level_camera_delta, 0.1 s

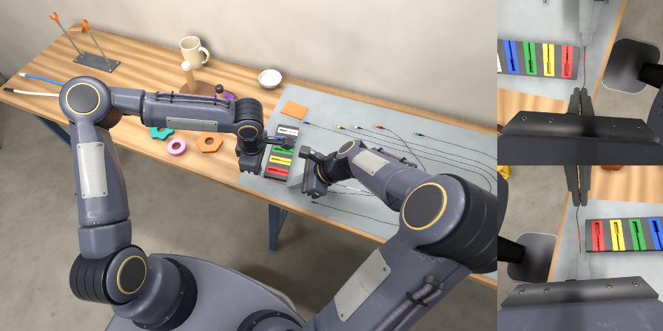R 74 725 352, -59 80 13, 21 0 98, 0. L -24 685 383, 5 100 -1, -27 0 -96, 2. Camera 744, -6 86 50, 100 7 0

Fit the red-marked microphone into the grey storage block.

R500501500500500500500 L500500500500500500502
